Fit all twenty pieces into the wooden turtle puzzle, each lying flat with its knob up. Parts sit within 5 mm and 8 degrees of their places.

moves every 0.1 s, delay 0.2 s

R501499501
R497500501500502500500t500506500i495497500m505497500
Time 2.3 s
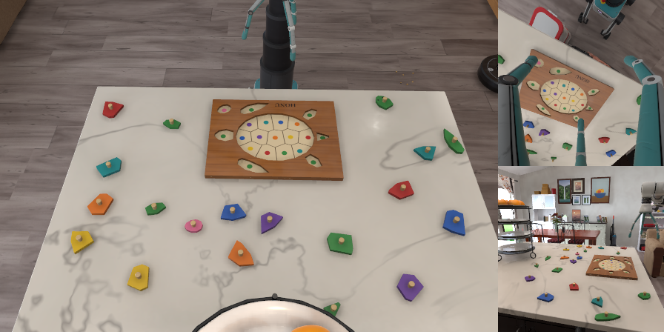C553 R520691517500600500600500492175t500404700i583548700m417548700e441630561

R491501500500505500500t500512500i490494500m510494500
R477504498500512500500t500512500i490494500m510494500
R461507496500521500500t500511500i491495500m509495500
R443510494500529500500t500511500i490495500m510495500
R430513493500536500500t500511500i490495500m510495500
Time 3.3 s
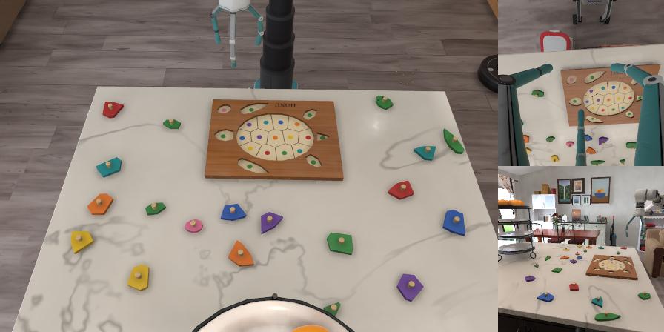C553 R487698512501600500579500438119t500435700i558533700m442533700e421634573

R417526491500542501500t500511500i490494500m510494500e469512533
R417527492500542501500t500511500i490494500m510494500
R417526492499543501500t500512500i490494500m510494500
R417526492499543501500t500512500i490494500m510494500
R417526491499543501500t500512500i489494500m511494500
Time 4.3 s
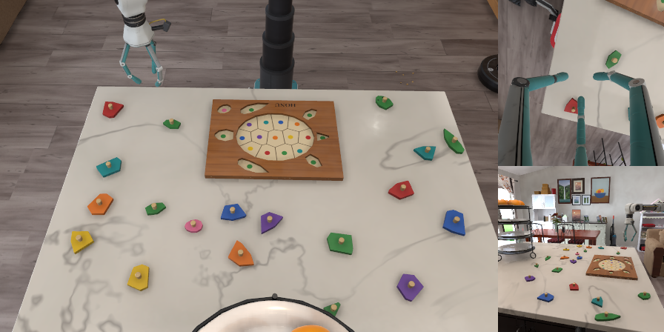C553 R420719503500600501473501404054t500467700i529517700m471517700e401643593

R428514493499537501500t500505499i493496499m507496499e507506488
R442510494499530501500t500496501i504502501m496502501
R458506497500522501500
R475503499499514501500
Rm499501500
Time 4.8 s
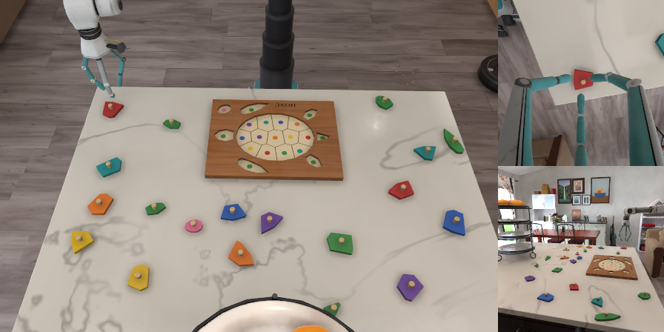C553 R390726499501600500429501430044t500471699i525514699m475514699e402646592

hold
hold
hold
hold
hold
R502497502
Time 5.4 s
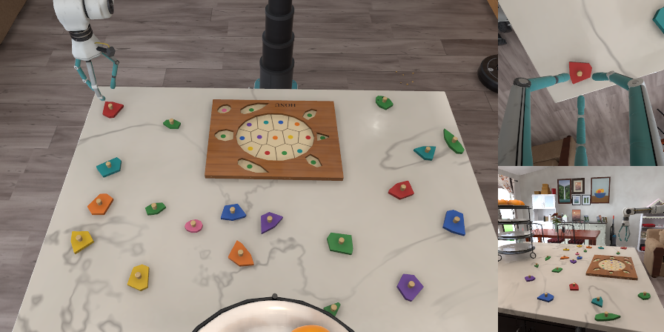C553 R385727499500600500423500436050t500469699i527515700m473516699e403647591

R503497502
R503497502
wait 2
R502504502
R503511503
R503521504501500500500
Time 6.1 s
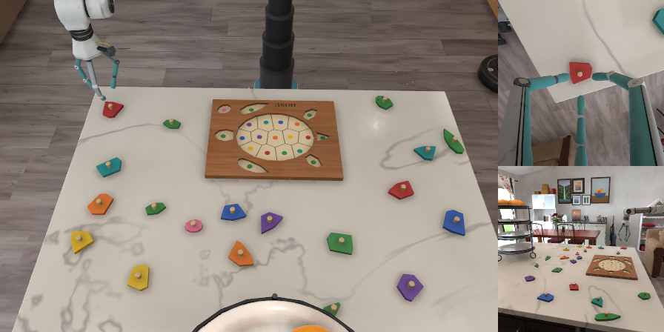C553 R386726499500600500423500436050t500469699i527515700m473516699e403646591

R503527504
R503527503
R503523503
R502514502
hold
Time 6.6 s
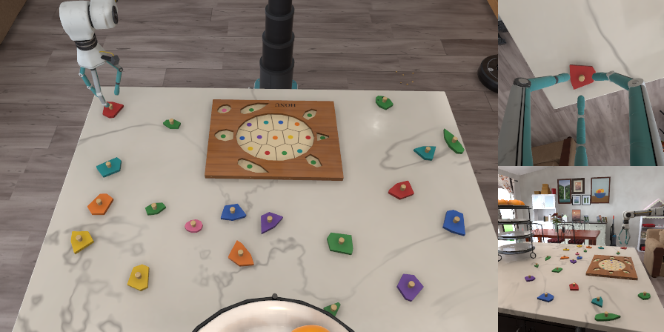C553 R386735500500600501423501436050t500469699i527515700m473516699e404650591

hold
hold
hold
R501505502t500503500i497499500m502499500
R501511502499500500500t500508500i493496500m507496500
R501514502t500512500i489494500m510494500
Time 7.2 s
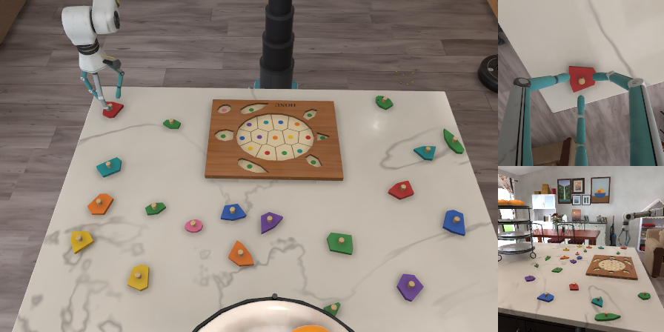C553 R386738500500600501423500436050t500469699i527515700m473516699e404652590

R502512501t500512500i490494500m510494500
R502507501t500512500i489494500m510494500
Rt500503499i496498499m504498499
Rt500513496i484491494m516491494
Rt500503500i497498500m503498500
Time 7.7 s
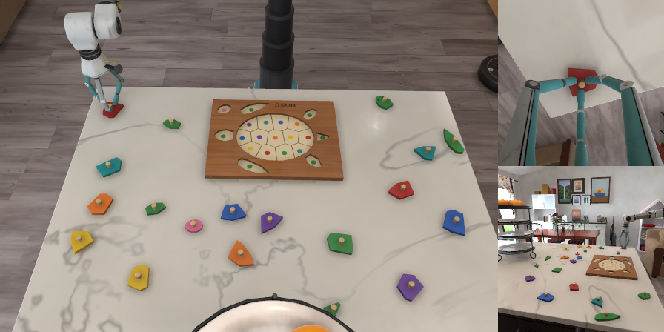C553 R386743500500600500423500436017t500486699i513507700m486508699e404654590

Rt500505499i493496498m507496498
R501496502t500515494i479488491m520488491
R501480501t500527487i466480480m533481481e500491498
R501462501t500524489i469482483m531482483e498483501
R502448501i470481483
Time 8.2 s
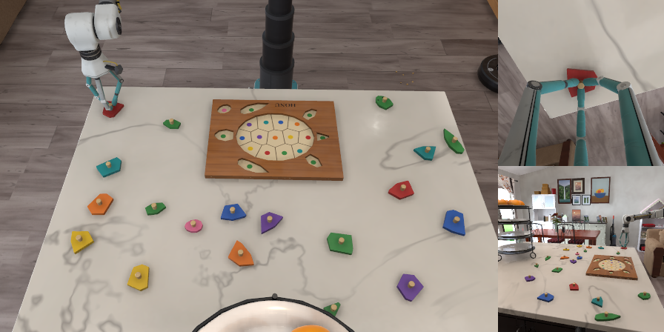C553 R386743500500600500423500436008t500490698i509506698m491506698e404654590

R502447503t500524490i468479482m532480482
R502462502t500525489i467479481m533480481
R501478502
hold
hold
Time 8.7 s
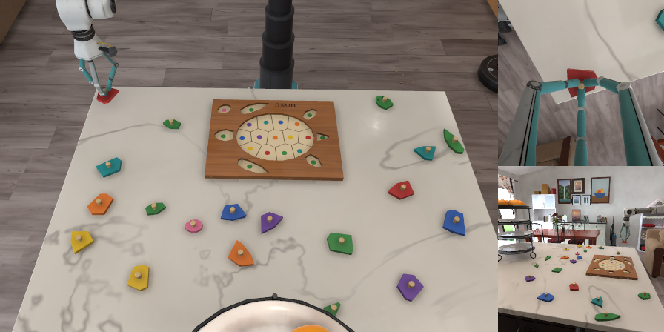C553 R386727500500600499423500436007t500491697i508506698m491506698e402647592

hold
hold
B501502502
B503508508
B507517516
B511527524
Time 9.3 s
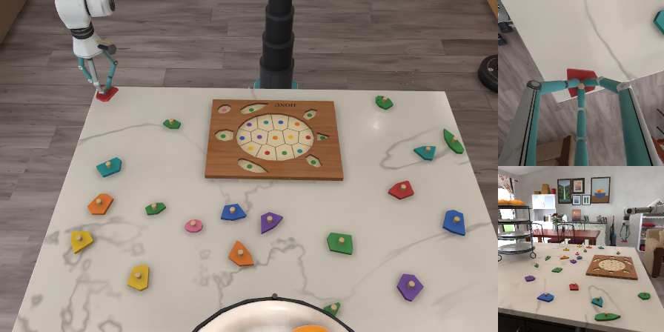C553 R387726500500600500423500436007t500491697i508506698m491506698e402646592

B514536532
B516544540
B518551547
B521556552
B522560556
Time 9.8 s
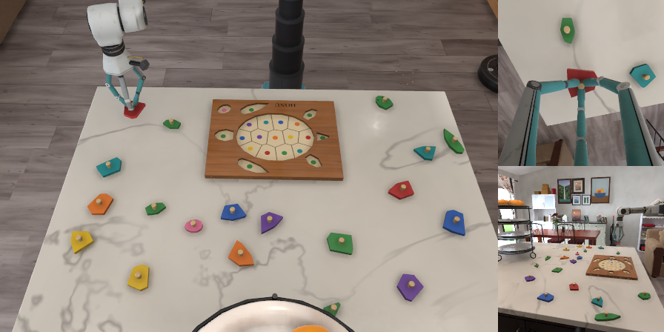C553 R416726480501600500430500429007t500491697i508506698m491506698e423646573

B523563559
Rt500524489i467478480m534480481 B523566561
B524566562
B523566561
B523564559
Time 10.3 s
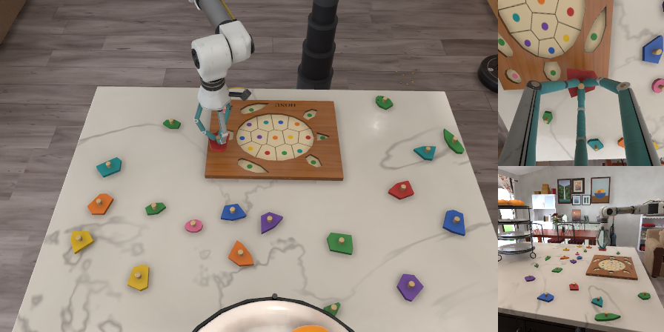C553 R486726447500600500446500416007t500490697i508506698m491506698e473646540

B522560556
B520555552
B518549546
B516542539
B513534532
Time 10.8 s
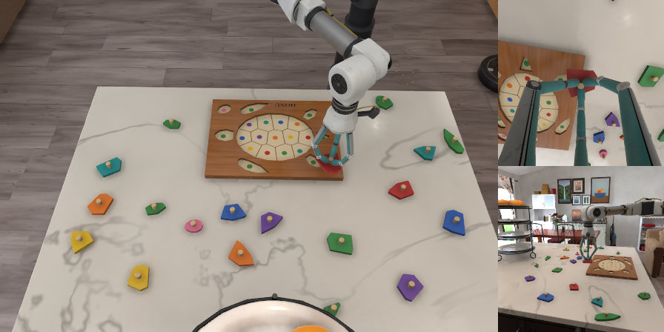C553 R563725430500600500465500406007t500490697i508505698m492506698e530646518

B510526525
B506516516
B503507507
B506503501
B517505499
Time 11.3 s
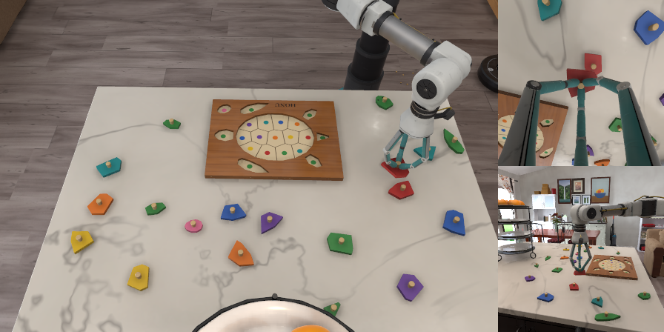C553 R603725428500600500475500403007t500490697i508505698m492506698e561646511

B530509499
B542514500
B551517500
B558519500
B561519500
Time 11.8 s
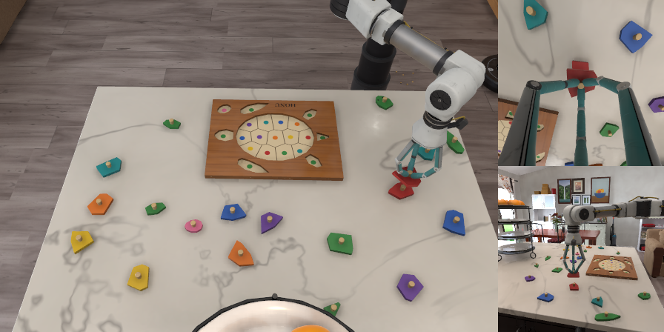C553 R610726419501600500475500403007t500490697i508505698m492505698e570646503

B560518500
B556516500
B549514500
B539511501
B527508501
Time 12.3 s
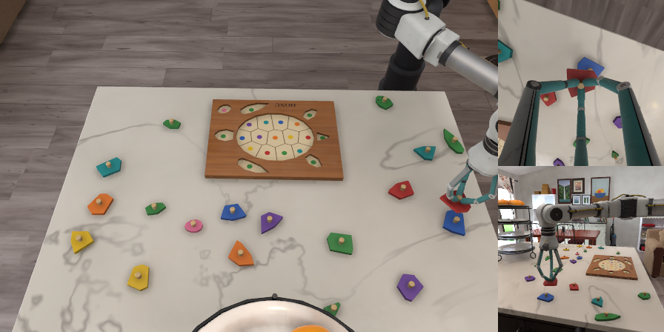C553 R637726399500600500476500403007t500490697i508505698m492505698e595646482

B513504500
hold
hold
hold
hold
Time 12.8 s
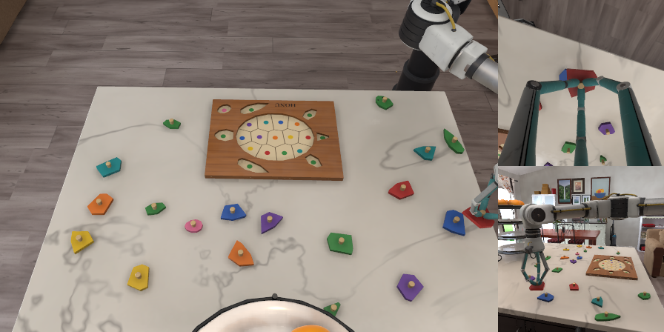C553 R646726390500600500475500403007t500490697i508505698m492505698e604646474

hold
hold
Rt500524490i466479479m533479480
hold
hold
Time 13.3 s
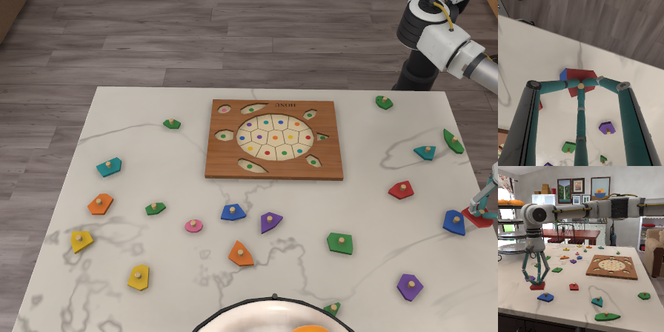C553 R646726390500600500475500403007t500490697i508505698m492505698e604646474

R494498505500497500500
R486498509500492500500
R471498517500484500500
R456498524499475500500
R441498531499467500500
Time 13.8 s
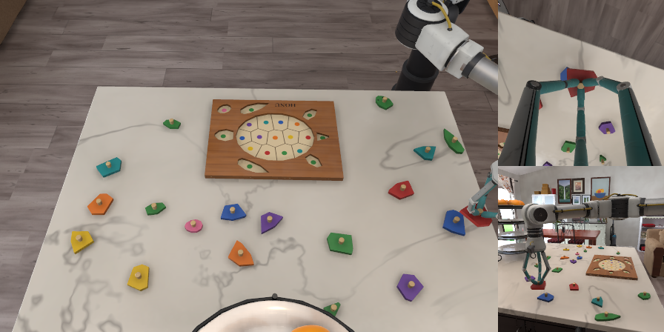C553 R644726391500600500478500402007t500490697i508505698m491505697e602646474

R431498536499461500500
R425498539500458500500
R424498540500456499500
R423498541501456499500
R423498541500456500500
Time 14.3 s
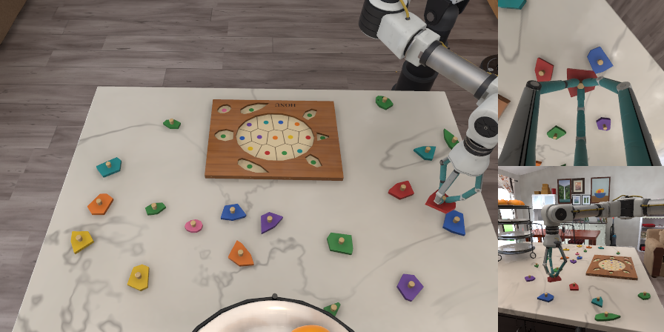C553 R621726402500600499522499402007t500490697i508505698m491505697e580646486

R423498540500456500500
R423498540500456500500
R423498540500455500500
R424498540501455500500e470496544
R423498540501456500500e474498542
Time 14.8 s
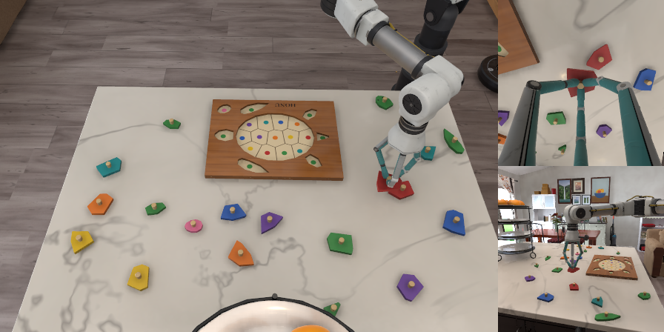C553 R590726417502600499574498433007t500490697i508505698m491505697e559645506

R423498540501456500500e477500540
R423498540501456500500i467478480m534480480e481501539
R424499540501455500500
R424499540501455500500
R424500540501456500500
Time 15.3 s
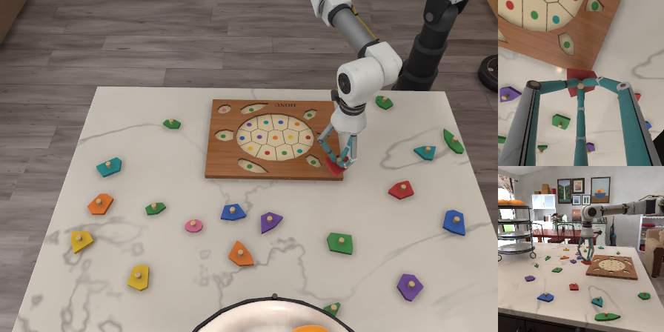C553 R559725432502600501599498487007t500490697i508505698m491505697e548644524

R425504539500456500500
R428511538500458500500
R438520533500464500500
R450527526500471500500e499506501
R468527518500480500500
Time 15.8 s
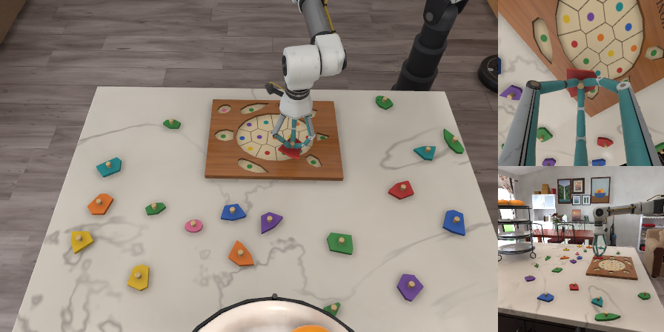C553 R528727447502600503589497546007t500490697i508505698m491505697e543643536

R482523510
R493514506500495501500
hold
R501501501500499501500
R501499501
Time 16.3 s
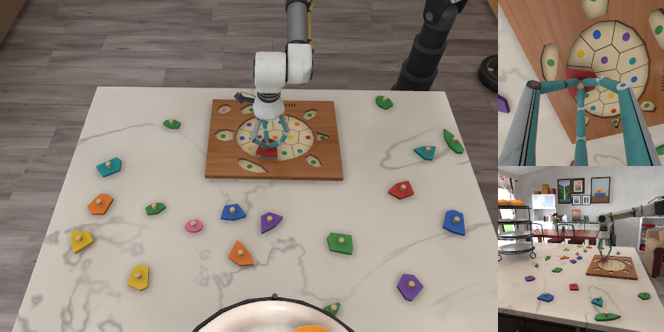C553 R514737454502600504573496568007t500490697i508505698m491505697e543644538

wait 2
R502499501
R503502501499501500500
R504504501498501500500
R503505502
R502505502
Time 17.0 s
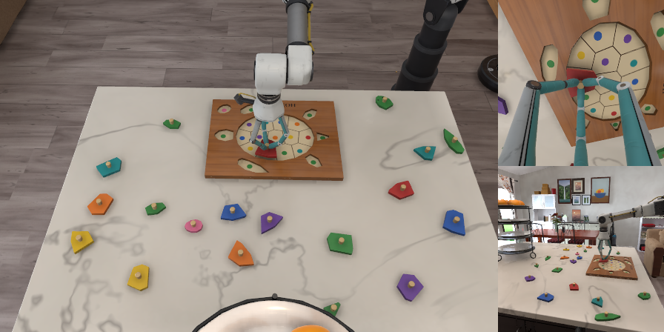C553 R514738453501600503572497569007t500490697i508505698m491505697e543644538

R502505501
R501504500
R500502499
R500501499
R501501500
